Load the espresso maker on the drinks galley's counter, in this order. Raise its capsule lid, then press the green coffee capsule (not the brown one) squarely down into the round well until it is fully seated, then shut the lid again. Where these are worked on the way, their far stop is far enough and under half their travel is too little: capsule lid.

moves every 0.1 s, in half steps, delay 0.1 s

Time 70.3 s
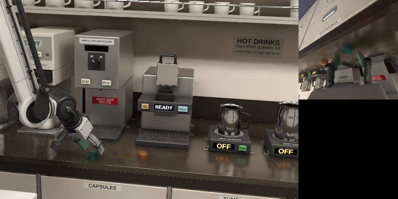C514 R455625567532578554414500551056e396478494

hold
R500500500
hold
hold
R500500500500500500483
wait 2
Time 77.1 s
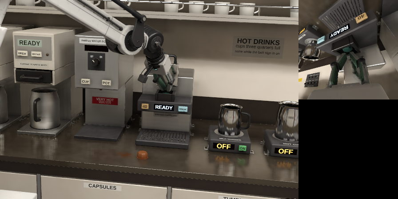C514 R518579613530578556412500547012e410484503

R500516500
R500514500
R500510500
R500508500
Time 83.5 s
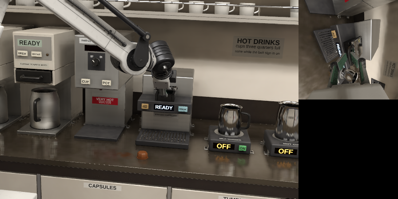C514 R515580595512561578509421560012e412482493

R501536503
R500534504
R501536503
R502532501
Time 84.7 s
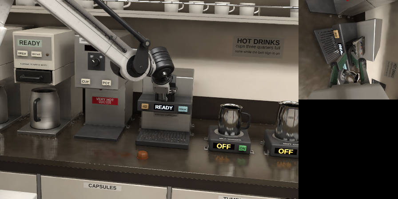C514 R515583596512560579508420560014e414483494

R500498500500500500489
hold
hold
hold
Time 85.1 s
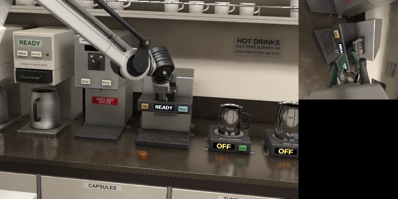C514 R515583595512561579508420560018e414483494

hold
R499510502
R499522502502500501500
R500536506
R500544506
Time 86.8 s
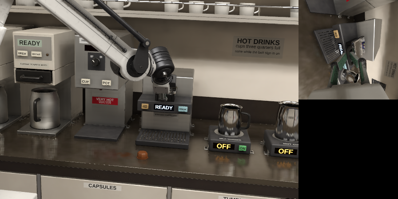C514 R515583595511560579509420559011e414483494

R499492491500500500540
R497484480500500500540
R496472464500500500540
R494462453500500500540
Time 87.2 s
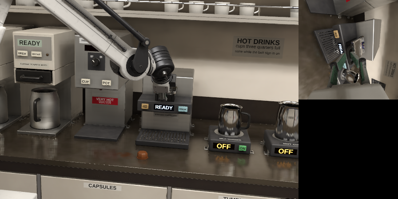C514 R515582594511560579509420559022e413483493

R494450438500500500540
R491440428500500500540
R490436424500500500540
R492436426500500500540
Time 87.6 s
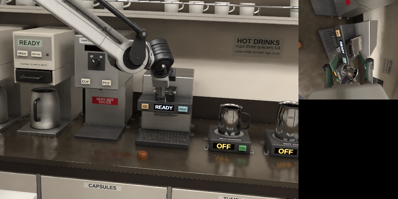C514 R514576587511560579509420559071e407480488

R492444437500500500534
R494452448
R495466462
R497476473
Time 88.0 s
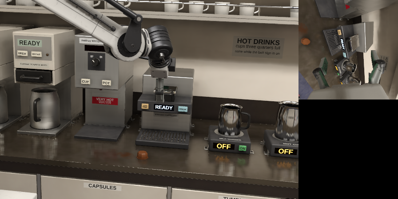C514 R512566576511560579509420560126e399477482

hold
hold
R501498498
hold
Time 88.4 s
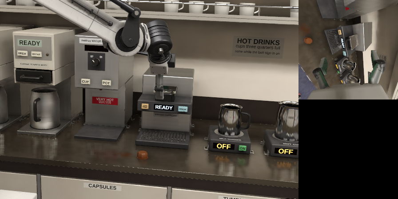C514 R511562572511560579509420559126e396476481

hold
hold
hold
hold
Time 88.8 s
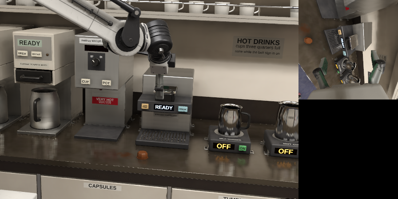C514 R511562572511560579509420559126e396476481

hold
hold
hold
hold
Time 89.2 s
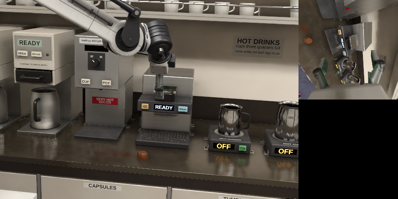C514 R511562572511560579509420559126e396476481

done
